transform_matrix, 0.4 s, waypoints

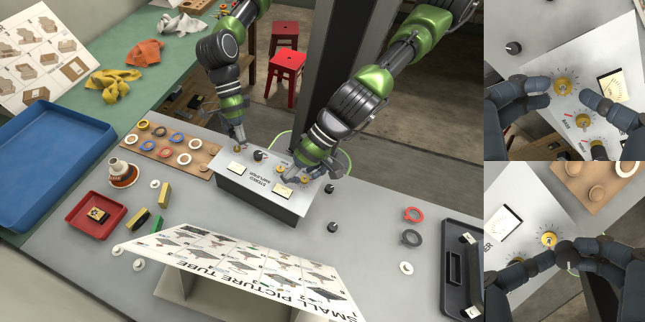R 471 -109 160, -3 -5 -100, -55 -83 6, 16, tips 0 -16 128, 12 18 130, -12 17 130. L 482 116 132, 0 -1 -100, 87 -50 0, 30, tips 0 24 130, 12 -23 130, -12 -23 131. Base. Camera 852 185 703, -48 -34 -81, -54 84 -4
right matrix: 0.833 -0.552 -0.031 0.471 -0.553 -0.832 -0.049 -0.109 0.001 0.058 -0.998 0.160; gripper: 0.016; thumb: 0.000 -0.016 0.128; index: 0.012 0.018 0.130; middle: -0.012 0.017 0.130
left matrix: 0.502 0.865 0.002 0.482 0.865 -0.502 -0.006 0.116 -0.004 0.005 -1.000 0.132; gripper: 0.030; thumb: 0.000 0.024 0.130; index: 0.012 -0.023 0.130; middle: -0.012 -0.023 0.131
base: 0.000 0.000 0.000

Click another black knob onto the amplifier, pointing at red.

right matrix: 0.777 -0.629 -0.033 0.482 -0.630 -0.776 -0.039 -0.092 -0.001 0.051 -0.999 0.159; gripper: 0.001; thumb: 0.000 -0.006 0.123; index: 0.012 0.006 0.124; middle: -0.012 0.006 0.125
left matrix: 0.502 0.865 0.002 0.482 0.865 -0.502 -0.005 0.116 -0.004 0.004 -1.000 0.132; gripper: 0.031; index: 0.012 -0.024 0.131; middle: -0.012 -0.024 0.130
